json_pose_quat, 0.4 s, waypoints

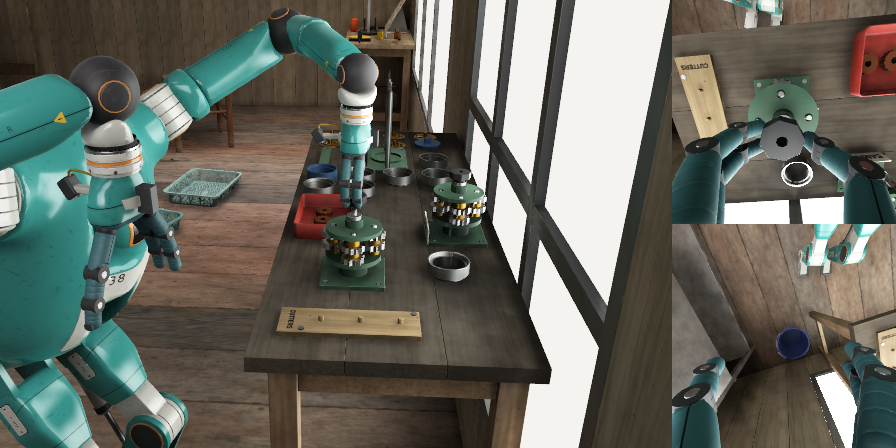R 387 -299 247, 1 1 -100, 0 100 1, 126, tips 0 -75 146, 12 74 147, -12 74 147. L 491 254 174, 0 0 -100, -15 99 0, 38, tips 0 27 145, 12 -28 146, -12 -27 146. Base. Camera 841 -865 633, -30 86 -41, 94 33 1
{"right": {"position": [0.387, -0.299, 0.247], "rotation": [0.004, 0.000, 1.000, 0.003], "gripper": 0.126, "thumb": [0.000, -0.075, 0.146], "index": [0.012, 0.074, 0.147], "middle": [-0.012, 0.074, 0.147]}, "left": {"position": [0.491, 0.254, 0.174], "rotation": [0.000, 0.074, -0.997, 0.001], "gripper": 0.038, "thumb": [0.000, 0.027, 0.145], "index": [0.012, -0.028, 0.146], "middle": [-0.012, -0.027, 0.146]}, "base": [0.000, 0.000, 0.000]}

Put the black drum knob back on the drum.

{"left": {"position": [0.490, 0.254, 0.162], "rotation": [-0.001, 0.072, -0.997, -0.004], "gripper": 0.023, "thumb": [0.000, 0.009, 0.139], "index": [0.012, -0.013, 0.142], "middle": [-0.012, -0.013, 0.142]}}
